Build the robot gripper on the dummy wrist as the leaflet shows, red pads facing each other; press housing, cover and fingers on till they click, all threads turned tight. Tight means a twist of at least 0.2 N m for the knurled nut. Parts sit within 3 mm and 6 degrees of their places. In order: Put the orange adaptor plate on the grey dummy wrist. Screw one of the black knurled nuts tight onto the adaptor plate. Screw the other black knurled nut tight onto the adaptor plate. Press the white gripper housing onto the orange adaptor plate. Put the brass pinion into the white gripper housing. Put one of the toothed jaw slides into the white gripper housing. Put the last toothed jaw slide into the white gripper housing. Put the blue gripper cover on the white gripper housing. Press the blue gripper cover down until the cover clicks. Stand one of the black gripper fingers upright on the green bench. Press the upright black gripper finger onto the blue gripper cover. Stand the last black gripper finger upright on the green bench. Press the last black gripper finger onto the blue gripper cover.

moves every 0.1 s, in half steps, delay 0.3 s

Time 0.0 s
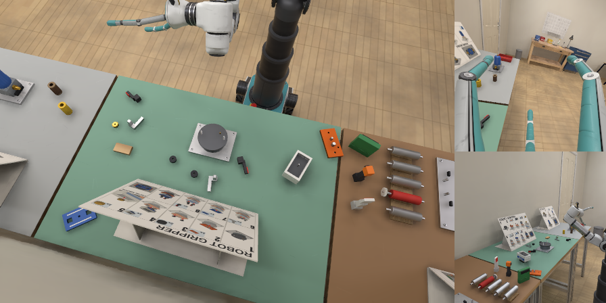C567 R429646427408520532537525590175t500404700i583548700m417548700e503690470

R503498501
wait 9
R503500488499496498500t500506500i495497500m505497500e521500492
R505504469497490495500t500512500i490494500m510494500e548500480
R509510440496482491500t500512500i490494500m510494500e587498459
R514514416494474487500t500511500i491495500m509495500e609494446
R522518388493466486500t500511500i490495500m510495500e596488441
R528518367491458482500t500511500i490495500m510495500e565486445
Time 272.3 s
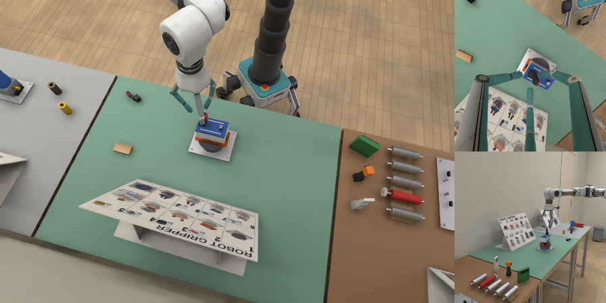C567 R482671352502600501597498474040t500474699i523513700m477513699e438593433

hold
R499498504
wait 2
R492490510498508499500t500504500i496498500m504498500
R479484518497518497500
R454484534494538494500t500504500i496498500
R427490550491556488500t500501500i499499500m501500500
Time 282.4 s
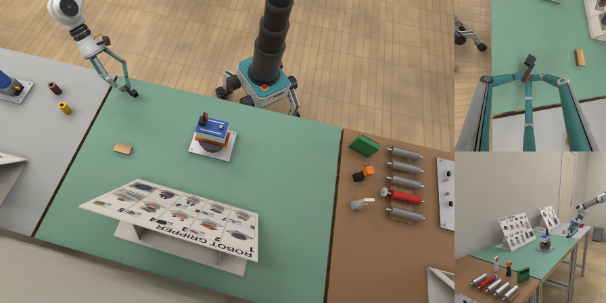C567 R406707398540583460429500429009t500478701i505498698m496498698e425593489

R584444483499478557500e520380497
R588456480497478556500e524386475
R581466480498480548500e524404457
R576478483499480540500e515440463
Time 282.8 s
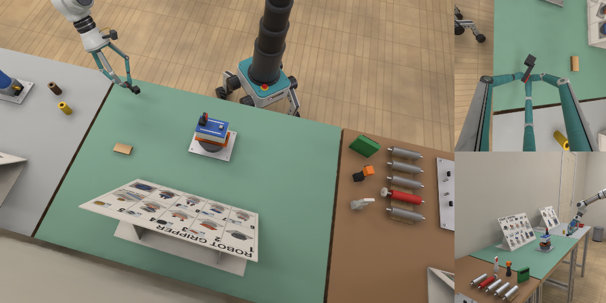C567 R412699397526589462435487425009t500478701i505498698m496498698e427575492

R569484484501482534500e503486491
R570488487502482537500e490534511
R583488483504478548500e482558502
R597488477507474564500e480566461
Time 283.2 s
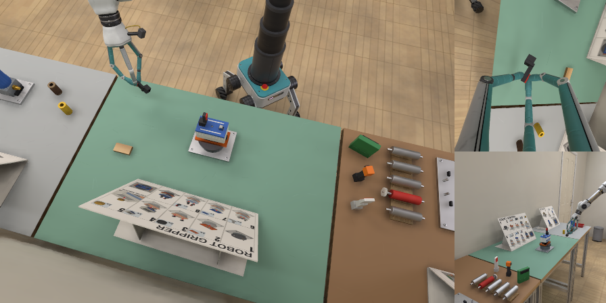C567 R423694394504593465451471418009t500478701i505498698m496497698e430562487

R611488469512468574500e482564402
R618492466516468580500e491570342
R621498465520468580500e506586298
R621506469524470581500e531616271
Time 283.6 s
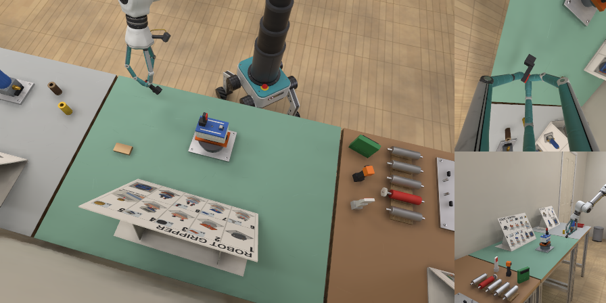C567 R435694392482593468472464411009t500478701i505498698m496497698e427571484

R619514470529472580500
R615520475532476577500
R593520482529482561500
R570516489522488546500
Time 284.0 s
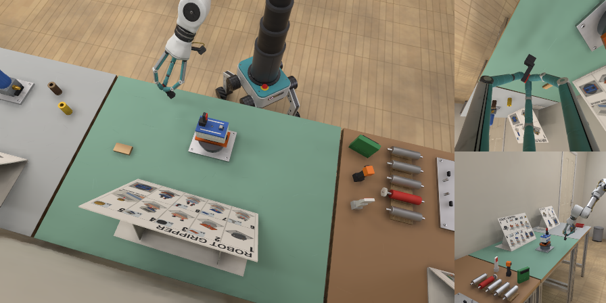C567 R452693387448581471505469405009t500478701i505498698m496497698e430588450

R546514495516492531500
R539518499514496526500e558544432
R537520498513496524500e566526428
R543528494514494526500e588510408
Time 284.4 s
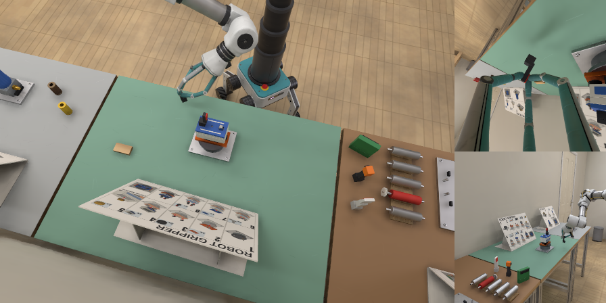C567 R466696384427564476522488403009t500478701i505498698m496497698e444607426

R541534491515494529500e601500402
R532534492513496524500e590506421
R519530494507498515500e559508453
R508526501
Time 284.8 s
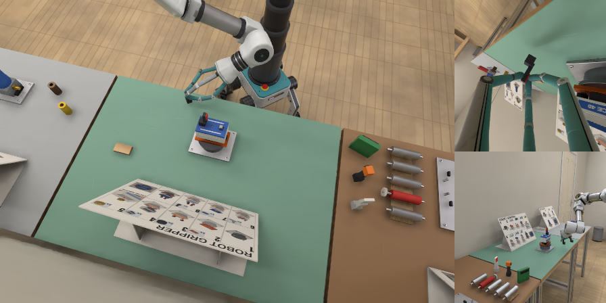C567 R472700383419554478526499403009t500478701i505498698m496497698e457611412

R501520503
R501516503
R501512503
R501508503
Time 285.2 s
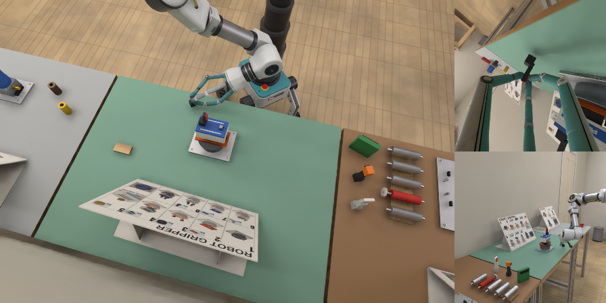C567 R475704382415548479527506404009t500478701i505498698m496497698e466613405

R501504503
hold
hold
Rt500516496i498503500m501504500
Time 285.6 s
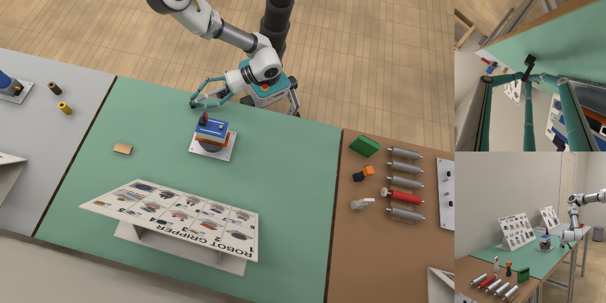C567 R475707382415548479527506404009t500478701i505498698m496497698e466613405

Rt500506499i499501500m500501500
Rt500499500i500499500m500499500
R501498503500500500500t500495500i501496499m499495499
Rt500496500i502498499m498497499
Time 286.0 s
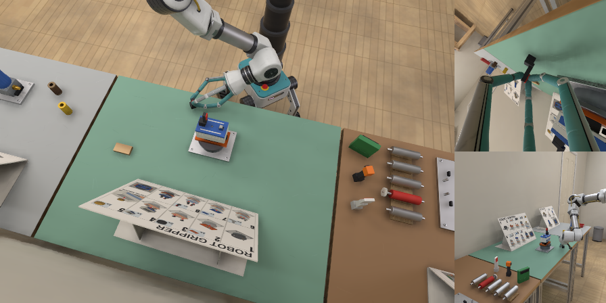C567 R475707382415548479527506404007t500480701i505501698m495501698e466613405

Rt500498500m498500500
Rt500496499i507504500m493504500
Rt500492499i514511501m485511501
Rt500493499i515512502m484512501
